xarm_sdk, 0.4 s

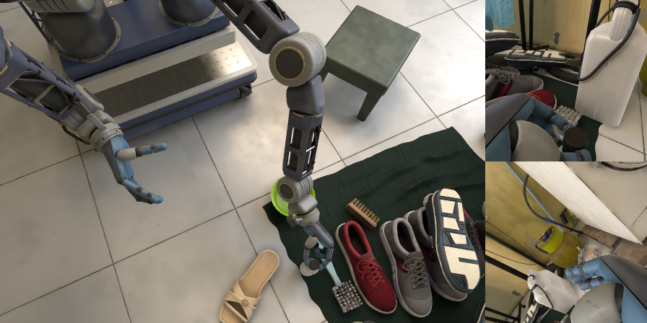R 638 -95 439, 57 82 5, 78 -51 -37, 81, tips 13 -10 103, 18 89 104, 3 90 105, -11 90 102. L 905 167 113, 61 -55 -57, -67 -74 0, 11, tips 13 -22 104, 14 -56 105, 5 -37 61, -8 -34 53. Camera 912 -46 1015, -36 17 -92, 42 91 0
right.set_servo_cartesian([638.3, -94.5, 438.9, -82.3, -67.8, -41.5])
right.set_gripper_position(850)
right.move_thumb(12.5, -10.3, 103.3)
right.move_index(17.8, 89.0, 104.3)
right.move_middle(3.3, 89.6, 105.3)
right.move_ring(-10.6, 89.9, 102.2)
left.set_servo_cartesian([904.9, 167.3, 113.1, 179.8, -55.0, -41.9])
left.set_gripper_position(119)
left.move_thumb(12.7, -22.2, 104.1)
left.move_index(13.5, -55.5, 105.0)
left.move_middle(5.3, -36.7, 60.5)
left.move_ring(-8.3, -33.8, 53.5)

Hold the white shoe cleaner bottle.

right.set_servo_cartesian([638.4, -94.3, 438.8, -82.2, -67.8, -41.6])
left.set_servo_cartesian([905.0, 167.5, 113.2, 179.8, -55.0, -41.9])
left.set_gripper_position(0)
left.move_thumb(14.7, -40.2, 98.1)
left.move_index(15.5, -38.5, 99.0)
left.move_middle(5.3, -36.7, 55.9)
left.move_ring(-8.3, -33.8, 51.5)
